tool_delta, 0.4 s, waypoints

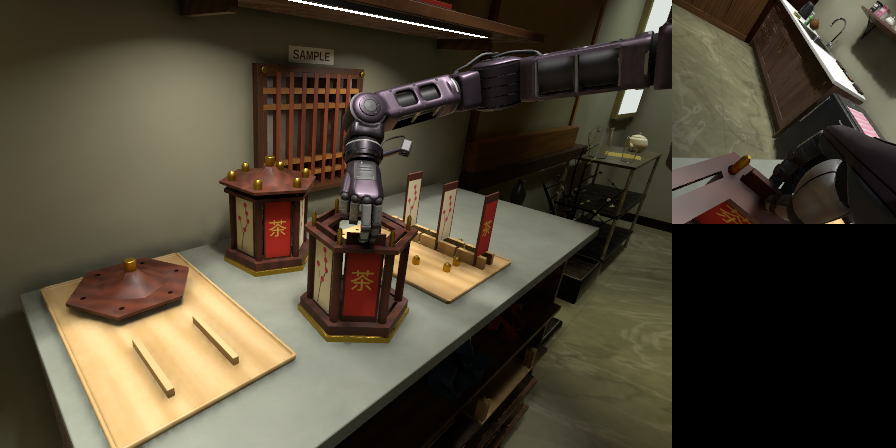R 65 250 582, -1 100 -4, 2 -4 -100, 0, tips 13 33 104, 20 46 105, 5 47 105, -9 36 47, -18 36 43. Base. Camera 446, 2 37 93, 100 -6 0

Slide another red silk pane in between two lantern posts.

R499500505500500500499t502513495i499494497m499495498r500500500l500500500 B500500500
